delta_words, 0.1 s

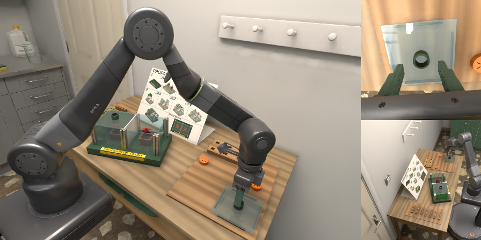R 213 527 455, 0 100 0, 53 0 85, 56. Base. Camera 600, 2 50 87, 100 -4 0

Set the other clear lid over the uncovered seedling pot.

R down 26 away 1 B500500500
